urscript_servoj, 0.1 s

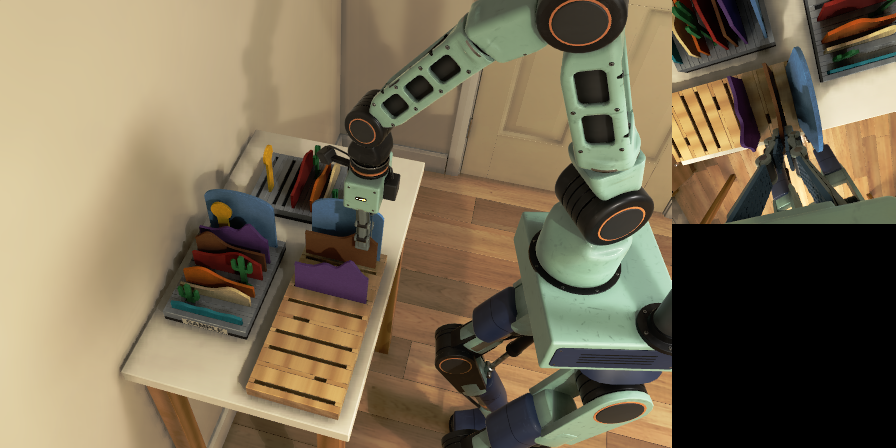R joints -16 17 -33 130 16 36 -13, 380 -82 925, 1 0 -100, -25 -97 0, 5. Torso joints 355. Base. Camera 414 662 1823, 1 -65 -76, -100 -3 0
servoj([-0.2864, 0.2992, -0.5726, 2.2604, 0.2765, 0.6370, -0.2354])
rq_move(246)
set_torso([0.355])
set_base([0.000, 0.000, 0.0000])

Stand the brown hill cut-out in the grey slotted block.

servoj([-0.2886, 0.3009, -0.5745, 2.2572, 0.2776, 0.6392, -0.2262])
rq_move(255)
